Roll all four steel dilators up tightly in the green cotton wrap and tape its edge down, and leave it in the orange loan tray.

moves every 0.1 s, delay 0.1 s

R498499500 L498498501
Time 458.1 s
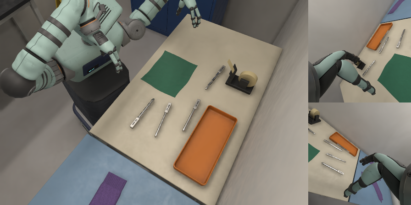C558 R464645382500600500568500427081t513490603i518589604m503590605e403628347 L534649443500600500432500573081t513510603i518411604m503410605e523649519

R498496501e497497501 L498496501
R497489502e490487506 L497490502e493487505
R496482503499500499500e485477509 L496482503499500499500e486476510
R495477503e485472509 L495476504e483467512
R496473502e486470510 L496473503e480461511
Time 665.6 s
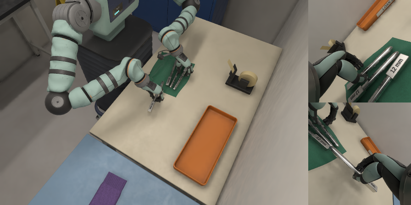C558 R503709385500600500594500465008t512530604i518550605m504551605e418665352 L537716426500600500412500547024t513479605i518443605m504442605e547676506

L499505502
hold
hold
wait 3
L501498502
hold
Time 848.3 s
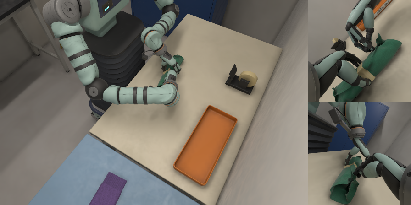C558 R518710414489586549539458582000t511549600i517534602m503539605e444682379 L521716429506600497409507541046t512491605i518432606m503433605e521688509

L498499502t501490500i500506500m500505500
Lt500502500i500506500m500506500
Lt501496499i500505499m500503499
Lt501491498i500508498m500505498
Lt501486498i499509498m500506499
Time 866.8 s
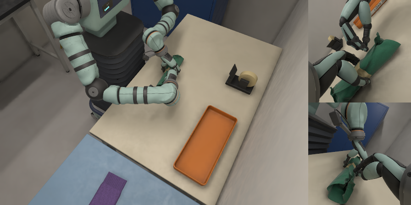C558 R518708414489586549539458582009t511533604i520553607m501555606e444682378 L520717429499600500409499541050t513492605i518429605m503428605e521688508

R501484501t501474499i498519497m503518498 L500496501t500508500
R500486501499502500500m501510499 L499491501t500503500
R499492502498507501500t502495499i497504499m502507499 L500480500e499498495
R498496503496512501500m502506500 L500472502500501500500e499498495
R496499504495515501500i499501500m502506499 L502467507499502500500e500500499
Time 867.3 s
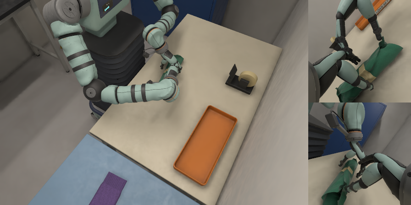C558 R519702413492587548546460580069t512498605i518580605m502579605e442680376 L520712429499600500409499541070t513502605i517420605m503419605e520688508

R496500505494517502500m502504500 L507472517498505501500
R497499504494518503500 L514485532497510502500
R497497503494518503500m499498501 L517496539496512502500
R497498504494518502500 L514500534496510502500
R497498504494518502500m499497500 L509501522498507502500
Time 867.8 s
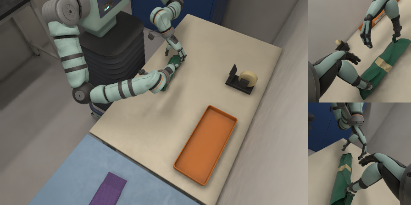C558 R517702415503592539571471564071t513498605i518581605m504583605e431684375 L526703442496600494416500554070t513502605i518419605m503419605e527686522

R497498502495517503500e489505504 L503500509
R497499501495517504500m500499500 L500499502
R497499502495518504500
R497499503495518503500
R497499504495518504500
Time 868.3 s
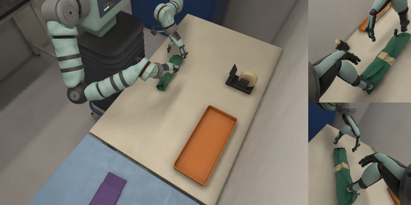C558 R516702415508596527590481539070t513498605i518581605m503581605e425686376 L527704446494600493418499558070t513502605i518419605m503419605e530683531

R497499503495518504500
R498499503496517504500e503508511
R498499503496517505500
R497500503496518505500
R498500503496518505500
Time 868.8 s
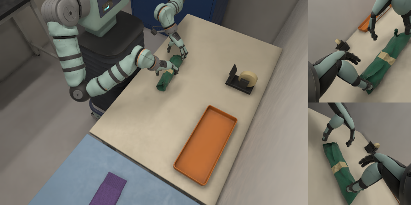C558 R515703416508598516599491507070t513498605i518581605m503581605e425689381 L527704446494600493418499558070t513502605i518419605m503419605e530683531

R498499503497518505500
R498499502497516505500
R498500502497513504500
R498499502498509503500
hold
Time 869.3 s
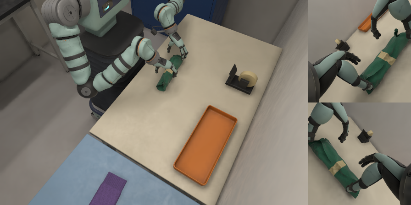C558 R514703417503600509598499478070t513498605i518581605m503581605e430693388 L528704446494600493418499558070t513502605i518419605m503419605e530683531

hold
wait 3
L498499500
hold
hold
hold
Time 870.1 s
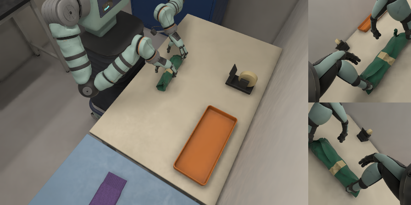C558 R514703417502600508597500477070t513498605i518581605m503581605e431693389 L527704446494600493418499558070t513502605i518419605m503419605e530684531

R500512500t500501500i500499500 L500510500t500502500i500498500m500497500
R500524500t500508501i500493501m500497500 L500522500499501499500e500501508
R499525499t500501500i500497500m500498500 L500524500t500502500i500498500e499501509
R499522500t500506501i500495501m500497500 L499522500e497502506
R500518501t500517500i500489500m500494500 L499518500
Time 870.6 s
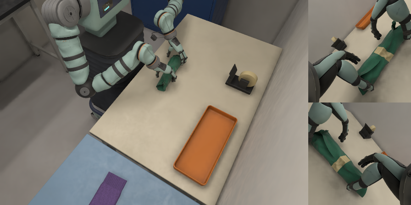C558 R514714417502600508597500477063t513502605i518576606m503579605e426695389 L528714446495600493419500558075t512504605i518417605m503417605e529684534

R499515501t500500499i500499500m500499500 L499514501
R499507500t500507500i500495500m500496500 L499507501
Rt500490499i500507500m500502500
Rm500503500
Ri500506499 Lm501501500
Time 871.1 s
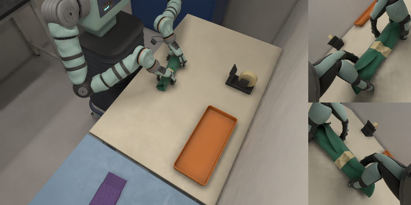C558 R514718417502600508597500477058t513504605i518575606m504575605e425695390 L527718446495600493419501558075t512504605i518417605m503416605e528685535

Rm500504500
Rt500501499i500500499m500498500 Lt500498500i500504500m501503500
Rt500508500i500494500m500491500 Lt500492500i500509500m500508500
Rt500511500i500488500m500488500 Lt500489500i500513500m500513500
Rt500513500i500487500m500488500 Lt500489500i500512500m500512500
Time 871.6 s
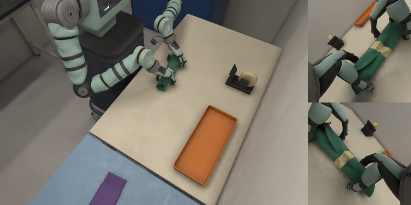C558 R514718417502600508597500477056t513505604i518574605m504573605e425695390 L527718446495600493419501558066t513500605i518423605m504420605e528685535

Rt500511500i500488500m500488500 Lt500490499i500512500m500512500
Rt500510500i500489500m500490500 Lt500489500i500512500m500512500
Rt500499500i500501500m500495500 Lt500489500i500512500m500512500
Ri500499500m500499500 Lt500499500i500501500m500503500
Rt500507499i500495499m500498499 Lt500492499i500505499m500499500
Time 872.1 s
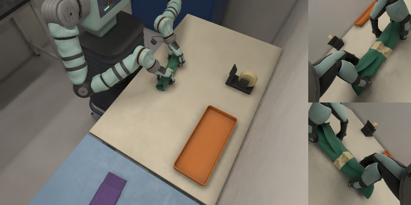C558 R514718417502600508597499477045t513508605i518567606m504564606e425695390 L527718446495600493419501558045t513492605i518433606m504436605e528685535

Rt500514499i500491499m500495499 Lt500484498i500509498m500501499
Rt501518497i500488498m500494498 Lt501481497i500512498m500503499
Rm500493499 Lt501481497i500513498m500504499
hold
Rt500518498i499487498
Lm500505499
hold
Ri500487498m500493498
hold
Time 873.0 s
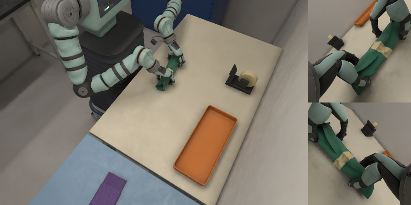C558 R514718417502600508597500477043t513510605i517566605m503564605e425695390 L527718446495600493419501558045t513491604i518432605m504435605e528685535

hold
Rt501518497
Rm500493499
hold
hold
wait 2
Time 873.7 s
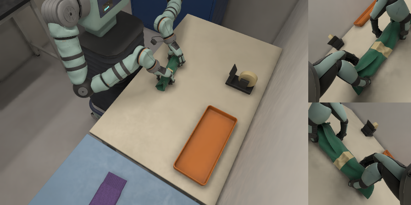C558 R514718417502600508597500477042t513510605i517566605m503563605e425695390 L527718446495600493419501558045t513491604i518432605m504435605e528685535

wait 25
R499498501 L500497500
R499496501 L500495500
R500494500t500519497 L499493500
R499493500 L499492500
R499492500 L499492501t500482497i499513498
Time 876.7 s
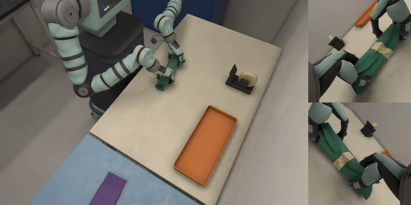C558 R514717417502600508597500477041t514510605i517565605m503562605e425695390 L527716446495600493419500558041t514489604i518434605m504436605e528685535

R500489501i500487498m501493498 L499490501t500488499i499509499m500503500
R500487501 L499489500t499494500i500506500m500501501
R499487501 L499489500t499494500i500506500
R499491501m500493498 L498491501i500506499m500502500
R499494501t500519497 L499494501t500492499i500508499m500503500
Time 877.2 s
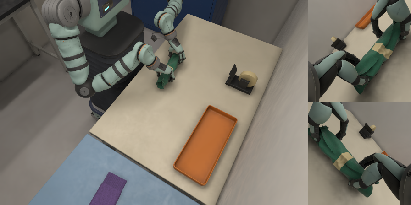C558 R514712417502600508597500476039t514511605i518564606m504562605e427695390 L528712446495600493419500558033t513483604i517439605m504438605e529685534

Rt500515497i500491498m500493498 Lt500493499i500506499m500504499
Rt500509498i500494498m500494499 L499500500t501493498i500506499m500504499
Ri500493499 Lt500492498i500505499m500504499
R499500500t500507499m500496500 Lt500503501i500497501m500499501
Rt500506499i500494499m500496500 L500498500t500498500i500500501m500501500
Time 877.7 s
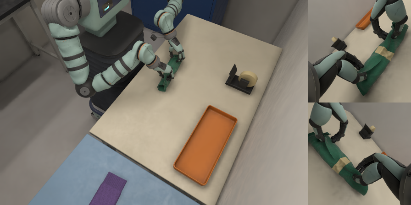C558 R514711417502600508597500477011t514528602i518552604m504552603e428695389 L527711446495600493419500558016t513474603i517447604m504443604e529685534

Rt500504499i500495499 Lt500492498i500504499m500503499
Rt499497501i500500501m500499501 Li500507498m500504499
Rt499494502i500502501m500500501 Lt500494499i500505499
Rm500500501 Lt500501501i500500501m500501501
Rt499497501i500500501 Lt500504502i500498501m500500501
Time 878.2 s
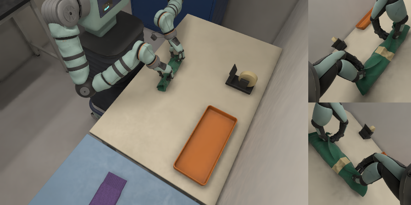C558 R514711417502600508597500477015t513524604i518553605m504551605e428695389 L528711446495600493419500558006t513467601i517451603m504446604e529685534

Ri500499500m500499500 Lt500505502i500498501
hold
Ri500498499m500498500
hold
Rt500501500 Lt500501500
